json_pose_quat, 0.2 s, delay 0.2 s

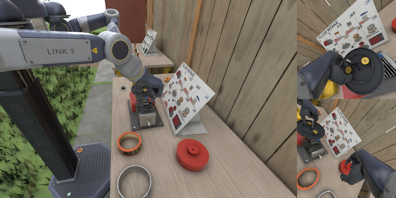R 464 -291 324, 0 1 -100, 91 42 0, 22, tips 15 21 124, 15 72 126, 6 44 74, -10 40 66, -21 39 59. L 506 46 220, 0 0 -100, -100 -7 0, 17, tips 14 -25 124, 15 -68 125, 7 -45 63, -10 -41 57, -22 -41 52. Base. Camera 380 -688 606, 18 81 -56, 98 -21 1
{"right": {"position": [0.464, -0.291, 0.324], "rotation": [0.002, -0.537, -0.843, -0.003], "gripper": 0.022, "thumb": [0.015, 0.021, 0.124], "index": [0.015, 0.072, 0.126], "middle": [0.006, 0.044, 0.074], "ring": [-0.010, 0.040, 0.066], "little": [-0.021, 0.039, 0.059]}, "left": {"position": [0.506, 0.046, 0.220], "rotation": [0.001, -0.730, 0.684, 0.003], "gripper": 0.017, "thumb": [0.014, -0.025, 0.124], "index": [0.015, -0.068, 0.125], "middle": [0.007, -0.045, 0.063], "ring": [-0.010, -0.041, 0.057], "little": [-0.022, -0.041, 0.052]}, "base": [0.000, 0.000, 0.000]}

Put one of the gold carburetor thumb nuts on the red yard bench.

{"right": {"thumb": [0.015, 0.022, 0.125], "little": [-0.021, 0.039, 0.060]}, "left": {"position": [0.505, 0.046, 0.220], "rotation": [0.000, -0.446, 0.895, 0.003], "gripper": 0.011, "thumb": [0.015, -0.029, 0.124], "index": [0.015, -0.065, 0.125], "middle": [0.006, -0.043, 0.074], "ring": [-0.010, -0.040, 0.067], "little": [-0.021, -0.039, 0.059]}}
